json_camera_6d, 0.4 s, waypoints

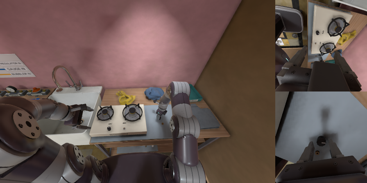R 209 232 868, 0 72 69, 68 -51 53, 49. L -287 161 542, 30 43 85, -8 -88 48, 94. Base. Camera 823, 0 -72 -69
{"right": {"position": [0.209, 0.232, 0.868], "rotation": [-0.734, -0.472, 0.489, 0.679, -0.510, 0.528], "gripper": 0.049}, "left": {"position": [-0.287, 0.161, 0.542], "rotation": [-0.951, 0.210, 0.227, -0.080, -0.876, 0.476], "gripper": 0.094}, "base": [0.000, 0.000, 0.000]}

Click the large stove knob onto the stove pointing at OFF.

{"right": {"position": [0.210, 0.249, 0.885], "rotation": [-0.725, -0.479, 0.496, 0.689, -0.504, 0.521], "gripper": 0.049}, "left": {"position": [-0.286, 0.161, 0.542], "rotation": [-0.952, 0.209, 0.224, -0.079, -0.874, 0.480], "gripper": 0.094}, "base": [0.000, 0.000, 0.001]}
